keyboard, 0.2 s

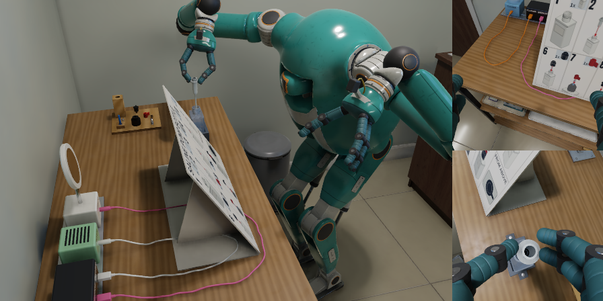R -107 524 1217, -20 81 -55, -98 -18 8, 19, tips 0 -18 145, 12 18 146, -12 19 146. L 203 486 759, -68 61 -41, -50 3 87, 126, tips 0 75 145, 12 -74 147, -12 -74 147. Base. Camera 1542, -1 55 84, 100 2 0

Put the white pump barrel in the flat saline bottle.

R> a1 f24 w1 x3
